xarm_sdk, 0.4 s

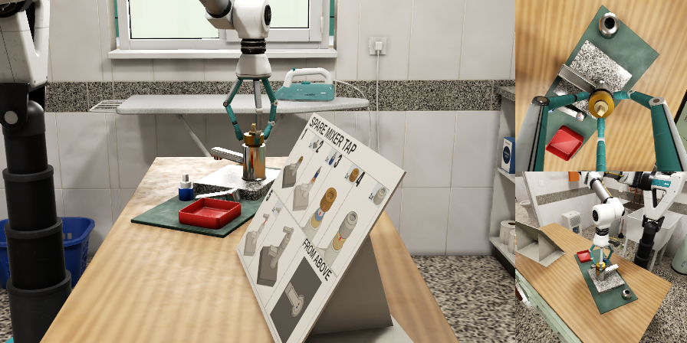R 574 -7 138, 0 0 -100, 96 -28 0, 56, tips 0 -34 199, 30 17 199, -30 17 200. Camera 656 -1568 484, -5 96 -27, 100 5 0
arm.set_servo_cartesian([574.1, -6.6, 138.0, -179.9, -0.1, 73.8])
arm.set_gripper_position(271)
arm.move_thumb(0.0, -33.9, 199.1)
arm.move_index(29.7, 17.2, 199.5)
arm.move_middle(-30.1, 17.1, 199.7)

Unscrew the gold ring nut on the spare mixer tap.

arm.set_servo_cartesian([573.5, -6.7, 138.1, -179.7, 0.0, 12.8])
arm.move_thumb(0.0, -34.1, 199.1)
arm.move_index(29.8, 17.4, 199.5)
arm.move_middle(-30.3, 17.2, 199.7)
